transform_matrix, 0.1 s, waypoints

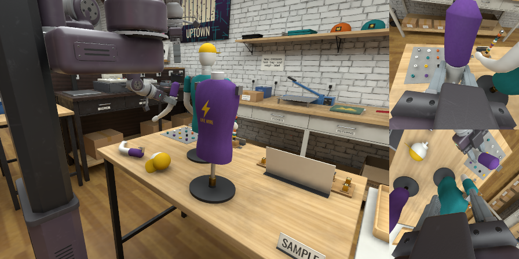R 408 99 465, 16 10 -98, 61 77 18, 62. L 479 234 248, 89 -10 -45, -13 -99 -3, 34. Base. Camera -197 -635 441, 67 68 -30, 72 -70 2
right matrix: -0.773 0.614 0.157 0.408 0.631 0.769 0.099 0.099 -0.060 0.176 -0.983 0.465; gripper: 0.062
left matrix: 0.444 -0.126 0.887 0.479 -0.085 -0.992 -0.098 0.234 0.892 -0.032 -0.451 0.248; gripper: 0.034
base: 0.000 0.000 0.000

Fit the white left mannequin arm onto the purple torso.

right matrix: -0.879 0.446 0.166 0.416 0.468 0.875 0.126 0.127 -0.089 0.188 -0.978 0.459
left matrix: 0.311 -0.184 0.933 0.477 -0.148 -0.978 -0.144 0.230 0.939 -0.094 -0.331 0.265; gripper: 0.024
base: 0.000 0.000 0.001
